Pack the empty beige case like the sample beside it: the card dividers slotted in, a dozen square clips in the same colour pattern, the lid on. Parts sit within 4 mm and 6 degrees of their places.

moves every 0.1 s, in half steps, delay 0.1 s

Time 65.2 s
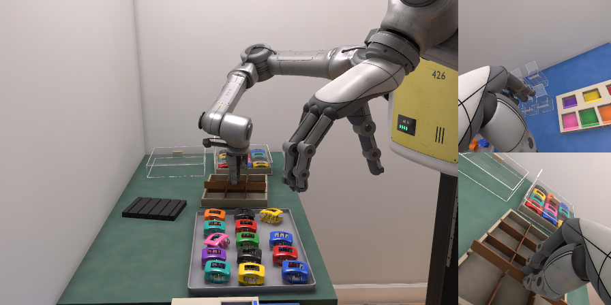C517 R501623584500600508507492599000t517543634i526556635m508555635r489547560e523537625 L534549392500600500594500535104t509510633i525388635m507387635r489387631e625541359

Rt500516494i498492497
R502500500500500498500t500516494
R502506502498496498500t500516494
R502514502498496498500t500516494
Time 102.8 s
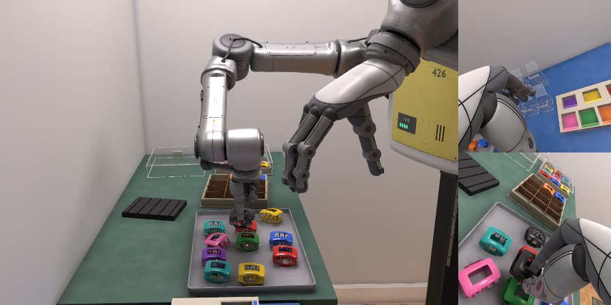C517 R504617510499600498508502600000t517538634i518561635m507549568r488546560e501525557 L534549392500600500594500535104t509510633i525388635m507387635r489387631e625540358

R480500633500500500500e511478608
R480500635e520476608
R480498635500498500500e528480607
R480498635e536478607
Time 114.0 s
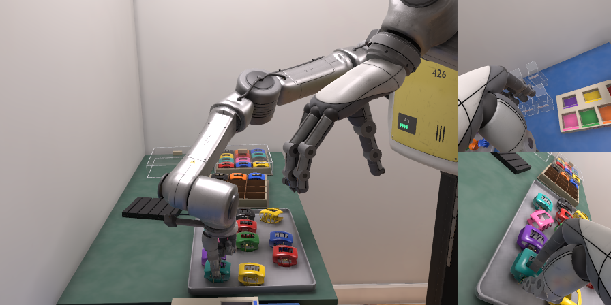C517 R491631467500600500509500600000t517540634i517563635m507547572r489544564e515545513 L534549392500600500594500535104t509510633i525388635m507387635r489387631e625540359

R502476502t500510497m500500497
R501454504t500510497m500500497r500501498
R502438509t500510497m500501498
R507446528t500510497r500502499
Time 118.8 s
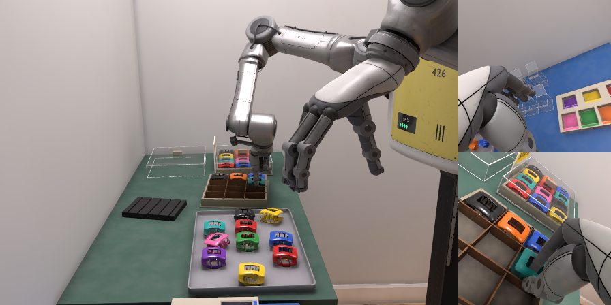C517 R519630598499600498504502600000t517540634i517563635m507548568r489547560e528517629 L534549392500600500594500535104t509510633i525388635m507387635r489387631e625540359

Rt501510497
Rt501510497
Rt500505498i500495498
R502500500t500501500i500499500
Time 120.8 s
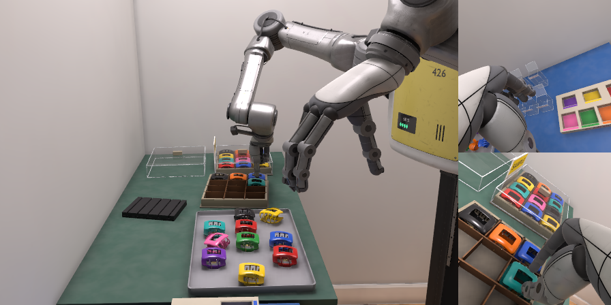C517 R519622601499600498504502600004t516536634i517566635m507547579r489544570e534513633 L534549392500600500594500535104t509510633i525388635m507387635r489387631e625540359

R506490438t499498500i499501500m500500501
R509496402502502500500e418516419
R512500378e403520391
R513500370500500498500
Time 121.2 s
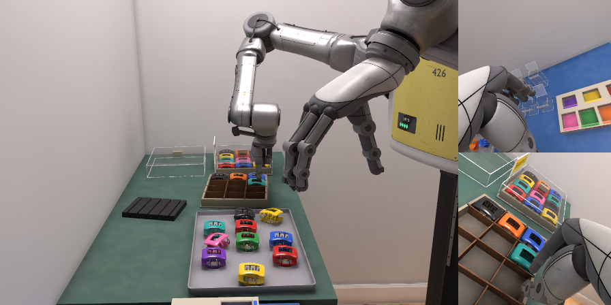C517 R520620584498600499504501600005t516535634i517566635m507547580r489544571e525514624 L534549392500600500593500535104t509510633i525388635m507387635r489387631e625540359

R516498367
R516500367
R516500367e446530369
R514500366500502500500e457524365
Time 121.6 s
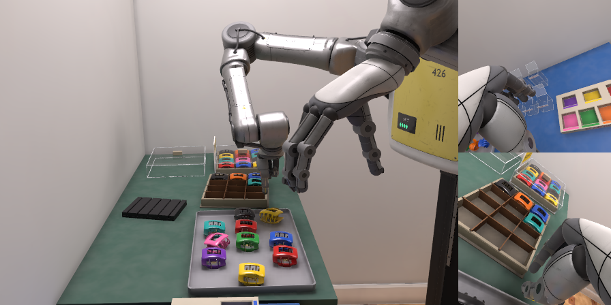C517 R523620555499600499504501600006t516534634i517566635m507547580r489544571e508521598 L534549392500600500594500535104t509510633i525388635m507387635r489387631e625540359

R514500366
R514500366
R512500368
R512502366
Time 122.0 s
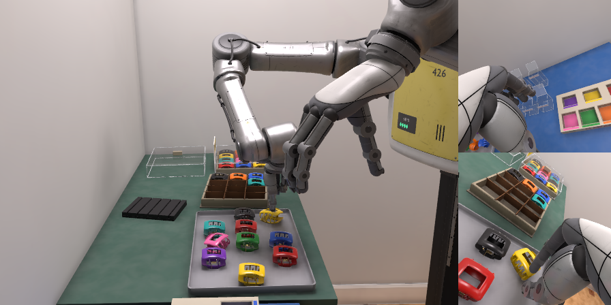C517 R526620526499600501505499600006t516534634i517566635m507547580r489544571e501527568 L534549392500600500594500535104t509510633i525388635m507387635r489387631e625540359

R514504366498500500500
R514506368
R511508382
R509508400
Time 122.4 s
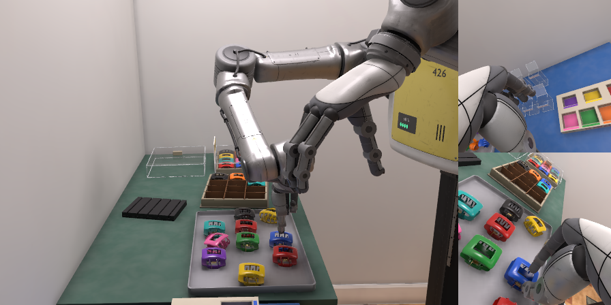C517 R529621496500600501505499600006t516534634i517566635m507547580r489544571e503533541 L534549392500600500594500535104t509510633i525388635m507387635r489387631e625540358

R506506430
R503504462498500500500
R501502486
R498500498
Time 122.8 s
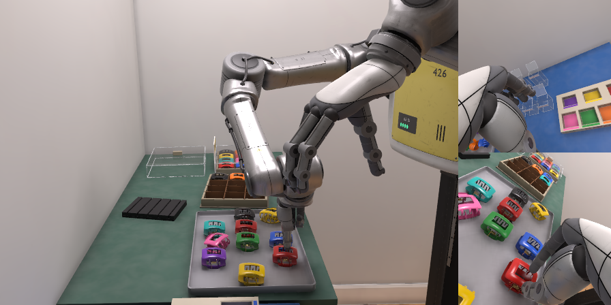C517 R530622483500600501505499600006t516534634i517566635m507547580r489544571e508536527 L534549392500600500594500535104t509510633i525388635m507387635r489387631e625540359

hold
hold
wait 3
R501498504
R501498506
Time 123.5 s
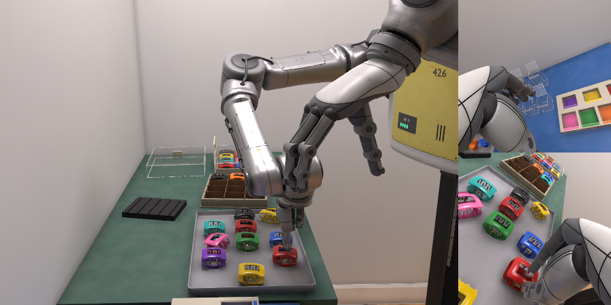C517 R530622483500600501505499600006t516534634i517566635m507547580r489544571e508536527 L534549392500600500594500535104t509510633i525388635m507387635r489387631e625540359

hold
hold
hold
R502506502498502500500
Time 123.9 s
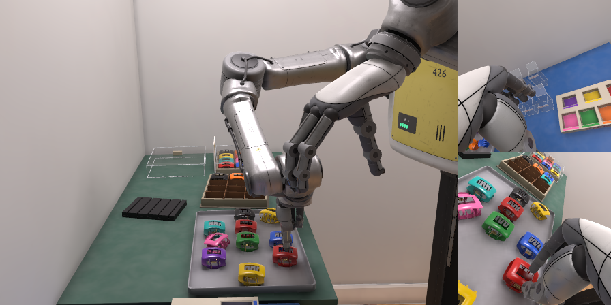C517 R530622483500600501505500600006t516534634i517566635m507547580r489544571e508536527 L534549392500600500594500535104t509510633i525388635m507387635r489387631e625540359

R504516503
R504528503
R502534502
R502528502
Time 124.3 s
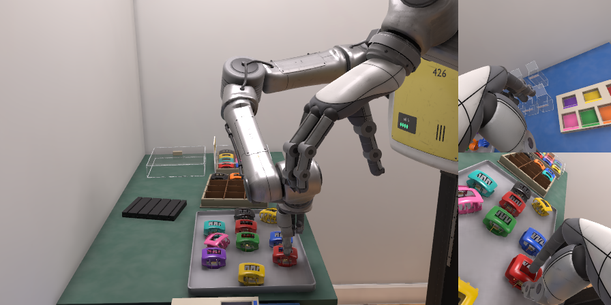C517 R530627483500600500506500600006t516534634i517566635m507547580r489544571e508539527 L534549392500600500594500535104t509510633i525388635m507387635r489387631e625540359

R502516502
R502506502
hold
Rt500501500
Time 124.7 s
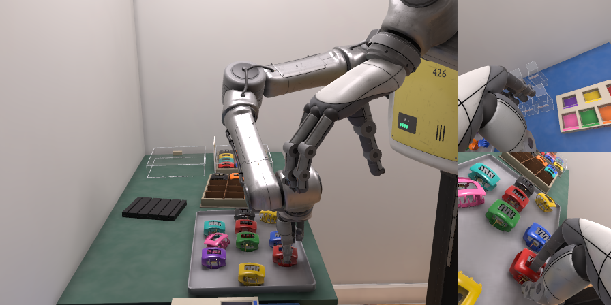C517 R530631483500600500506500600006t516534634i517566635m507547580r489544571e508542527 L534549392500600500594500535104t509510633i525388635m507387635r489387631e625540359

Rt500504501i500497501
hold
Rt501504500i501496500
Rt501506500i501494500
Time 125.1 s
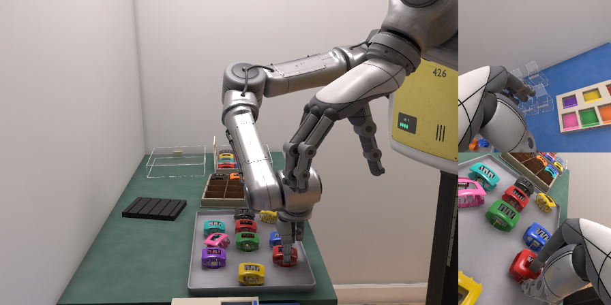C517 R530631483500600500506500600002t516537635i517564636m507547580r489544571e508542527 L534549392500600500594500535104t509510633i525388635m507387635r489387631e625540359

Rt500503499i500496499
Rt501507498i501493498m500500499r500500499
Rt501511496i502489496m500500496r500500497
Rt501513496i502488496
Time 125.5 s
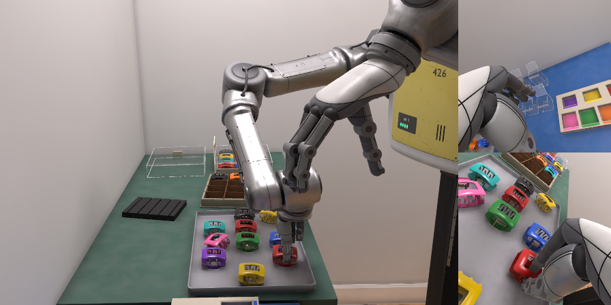C517 R530631483500600500506500600000t517538635i517562636m507547579r489544570e508542527 L534549392500600500594500535104t509510633i525388635m507387635r489387631e625540359

Rt501513496i502488496r500500497
Rt501512496m500500497r500500497
Rt501513496m500500497r500500497
Rt501512496m500500497r500500497
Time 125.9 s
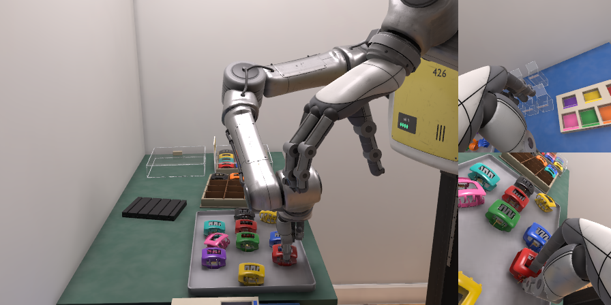C517 R530631483500600500506500600000t517539634i518562636m507547575r489544566e508542527 L534549392500600500594500535104t509510633i525388635m507387635r489387631e625540359

Rt501512496m500500497r500501497
R502490502e501488494
R502476502t501512496m500500497r500501497e498478500
R501454504
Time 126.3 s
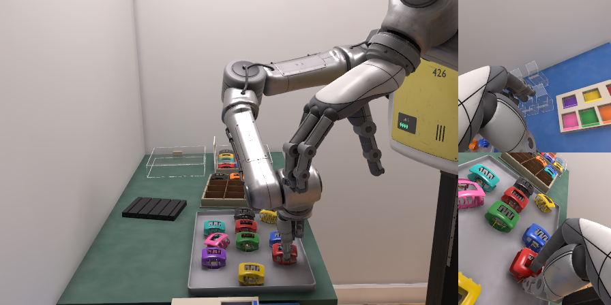C517 R530629483500600500506500600000t517540634i518562636m507547572r489545563e508541526 L534549392500600500594500535104t509510633i525388635m507387635r489387631e625540359

R500438508t501512496m500500497r500501498
R495446526
R488466549
R482484582t501512496m500501499r500501499
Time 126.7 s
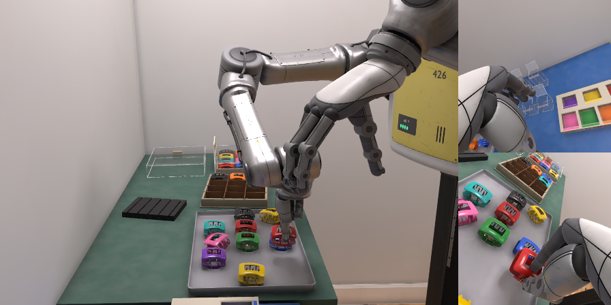C517 R529618487500600499506501600000t517540634i518562636m507547569r489546561e506533530 L535549392500600500594500535104t509510633i525388635m507387635r489387631e625540359

R476496610500500500500
R473500625
R470500633500500500500
R470498633
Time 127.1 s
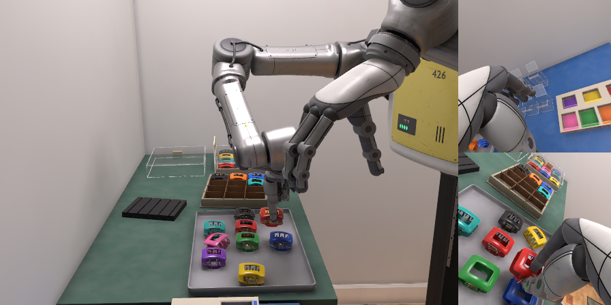C517 R523617511500600498506502600000t517540634i518562636m507548568r489547560e502528550 L534549392500600500594500535104t509510633i525388635m507387635r489387631e625540359

R472498633500500500500
R472500633e514472625
R469500635500498500500
R469500635
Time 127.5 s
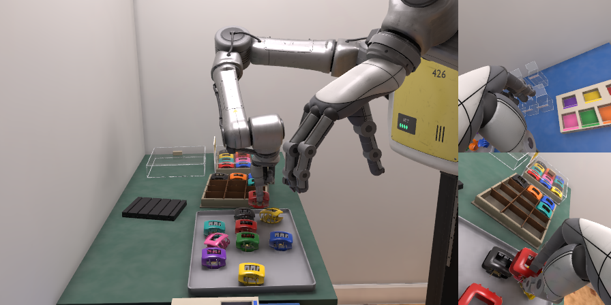C517 R517617539500600497506503600000t517540634i518562636m507548568r489547560e503523579 L534549392500600500594500535104t509510633i525388635m507387635r489387631e626540358

R472500633500500502500
R470500633
R470502633e562472610
R470502631e565476594
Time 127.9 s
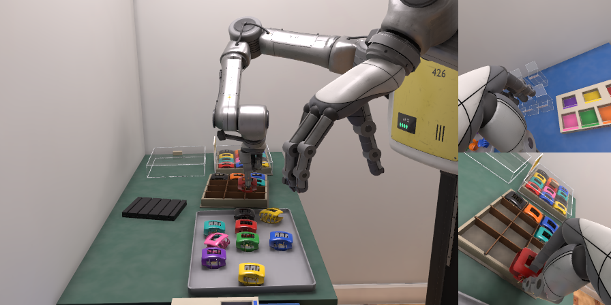C517 R510618568499600496505504600000t517540634i518562636m507548568r489547560e513517608 L534549392500600500594500535104t509510633i525388635m507387635r489387631e626540358

R471504627e568482589
R476504611500500502500e563488572
R480504590
R487502557
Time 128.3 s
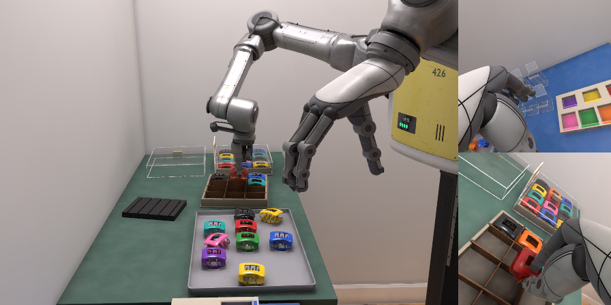C517 R504619593499600495505505600000t517540634i518562636m507548568r489547560e528513627 L534549392500600500594500535104t509510633i525388635m507387635r489387631e626540358

R495500527
hold
hold
hold
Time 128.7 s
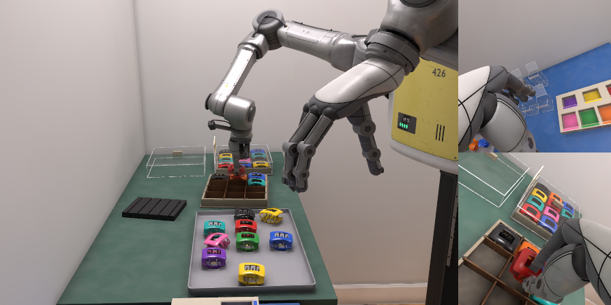C517 R503619599499600495505505600000t517540634i518562636m507548568r489547560e533512632 L534549392500600500594500535104t509510633i525388635m507387635r489387631e625540359

R502500500
hold
R502504500498502500500
R502512498496504499500
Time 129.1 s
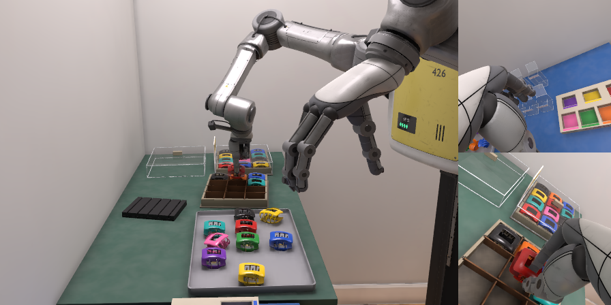C517 R503619599499600495505505600000t517540634i518562636m507548568r489547560e533512632 L534549392500600500594500535104t509510633i525388635m507387635r489387631e625540359

R504522499496504499500
R504532501496502501500
R502536500
R502534500
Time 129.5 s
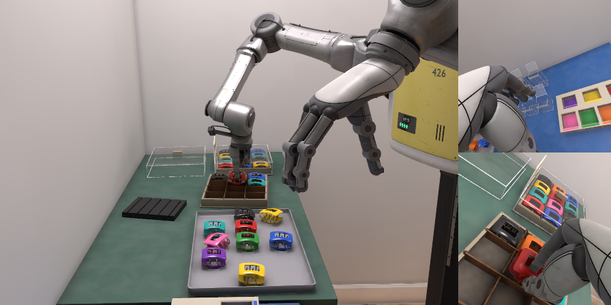C517 R503625599499600492508508599000t517540634i518562636m507548568r489547560e532514631 L534549392500600500594500535104t509510633i525388635m507387635r489387631e625540359

R502522502
R504512503
R504504503500500500500
hold
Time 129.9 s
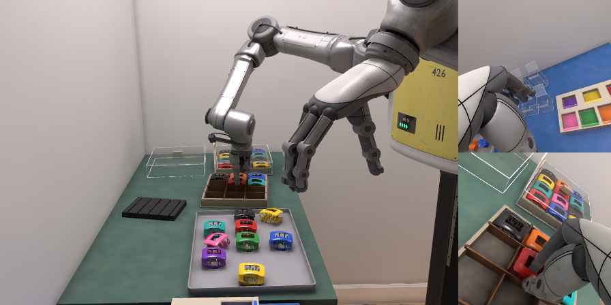C517 R503630599499600492508508599000t517540634i518562636m507548568r489547560e529517630 L534549392500600500594500535104t509510633i525388635m507387635r489387631e625540359

hold
hold
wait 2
R502498498
R503498496
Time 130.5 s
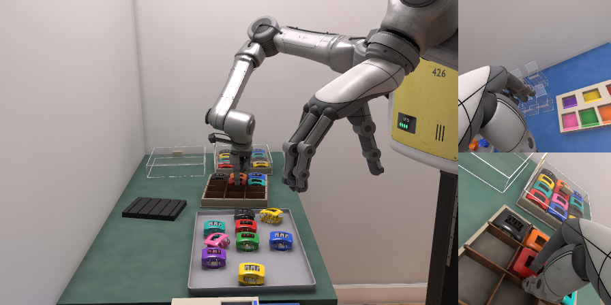C517 R503630599499600492508508599000t517540634i518562636m507548568r489547560e529517630 L534549392500600500594500535104t509510633i525388635m507387635r489387631e625540359

hold
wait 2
Rt502506498i501494498
Rt500499500i500499500
Ri500501500
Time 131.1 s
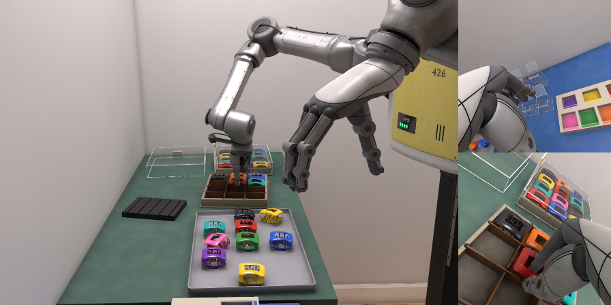C517 R503630599499600492508508599000t517539634i518562636m507548568r489547560e529518630 L534549392500600500594500535104t509510633i525388635m507387635r489387631e625540359

hold
Rt500500499i500501500
Rt500499500i500501500
Rt499495500i499505500m500500501r500500501
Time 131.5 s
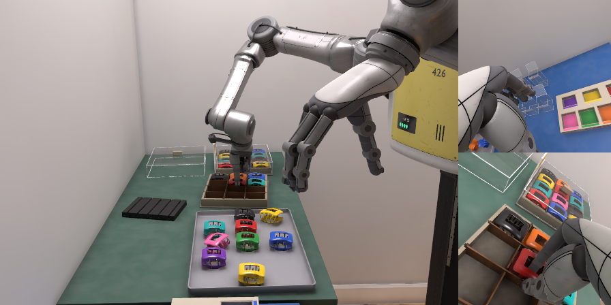C517 R503630599499600492508508599002t516538634i518564636m507548568r489547560e529518630 L534549392500600500594500535104t509510633i525388635m507387635r489387631e625540359

Rt499494500i499507499m500501504r500498505
Rt499496500i499505499m500499504r500497507
Ri500502500m500499508r500497507
Ri499499500m500499505r500499506
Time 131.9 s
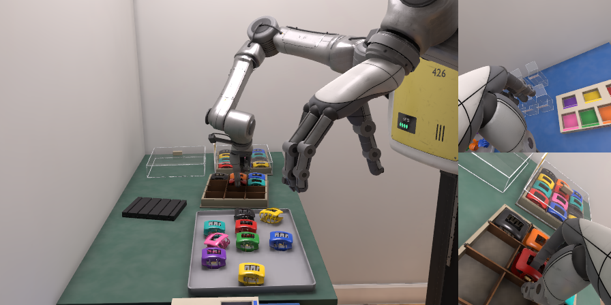C517 R503630599499600492508508599010t516532634i517569635m507549571r489545564e529518630 L534549392500600500594500535104t509510633i525388635m507387635r489387631e625540359

Rm500501504r500500504
R502496500m500500502r500500503
R502492502m500500502
R501484504m500500502
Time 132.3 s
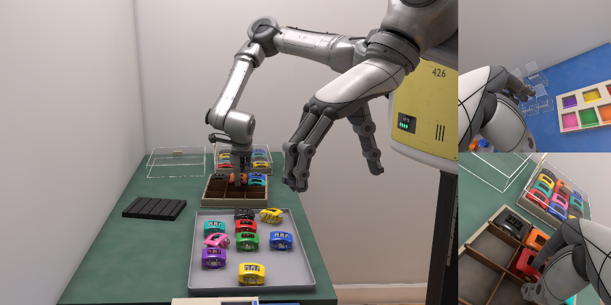C517 R503630599499600492508508599010t516532634i516569636m507548577r489543570e529517630 L534549392500600500594500535104t509510633i525388635m507387635r489387631e625540359

R502474509m499500502
R504464513t500501500i500498500m499500502
R504458513t501506499i501494499m500499500r500500499
R503466496t500501500i500499500m500500501r500500501
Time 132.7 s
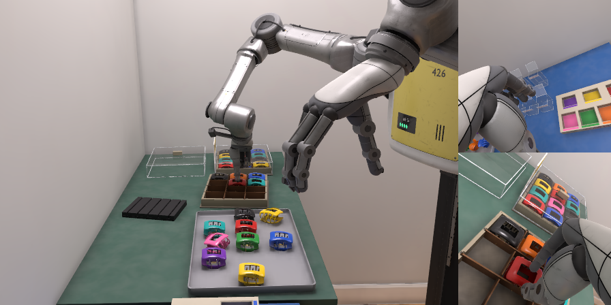C517 R503625601499600492508508599009t516532634i516569635m507547579r489543571e533515633 L534549392500600500594500535104t509510633i525388635m507387635r489387631e625540359

R505480466t500503499i500497499r500501500e480494478
R504492429502500498500t500499500i500502500r500500501
R504496395
R507498373502498500500t500499501
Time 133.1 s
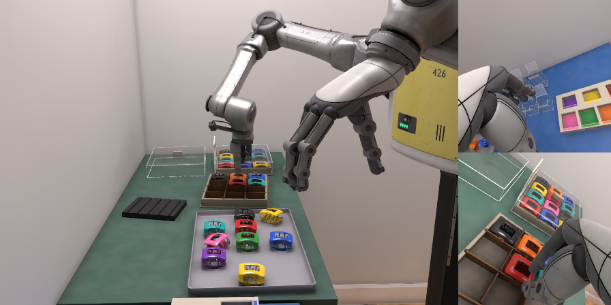C517 R504620594499600493508507599004t516536634i517565635m507547580r489544571e530513629 L534549392500600500594500535104t509510633i525388635m507387635r489387631e625540359

R509498363502498500500
R509498363e424522381
R509500363500498498500
R509500363502498498500
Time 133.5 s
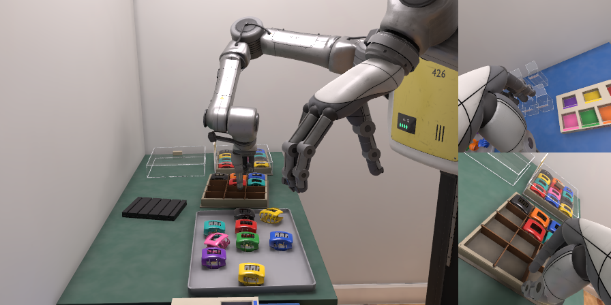C517 R505620565499600495507505600006t516535634i517567635m507548580r489543572e513518607 L534549392500600500594500535104t509510633i525388635m507387635r489387631e625540359

R509500363
R507498363
R506498365500498500500e477522369
R508498365
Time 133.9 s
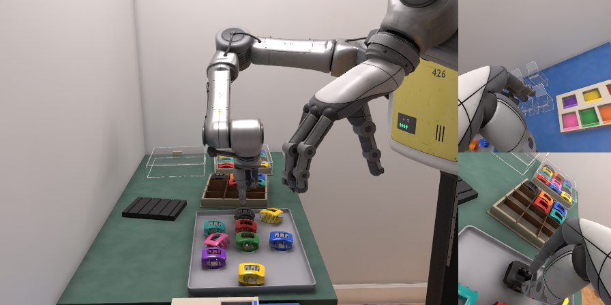C517 R506620534500600497506503600006t516535635i517567635m507548580r489543572e502524579 L534549392500600500594500535104t509510633i525388635m507387635r489387631e625540359

R508498365500498502500
R506502365500498500500
R506502365500498500500
R506502367
